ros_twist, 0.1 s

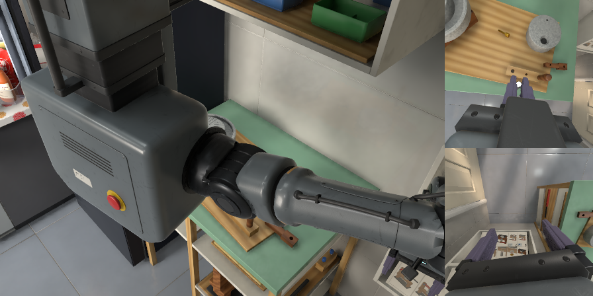R 282 -565 288, 0 0 -100, 0 100 0, 94. L 343 23 200, 50 -16 -85, -22 -97 5, 12. Base. Camera -355 -482 1125, 60 43 -67, 59 -81 1

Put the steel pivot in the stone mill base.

right_twist: {linear: {x: 0.000, y: 0.000, z: 0.000}, angular: {x: 0.00, y: 0.00, z: 0.00}}
right_gripper: {position: 0.094}
left_twist: {linear: {x: 0.146, y: 0.226, z: 0.027}, angular: {x: 0.12, y: -0.02, z: 0.73}}
left_gripper: {position: 0.000}
cmd_vel: {linear: {x: 0.000, y: 0.000}, angular: {z: 0.00}}
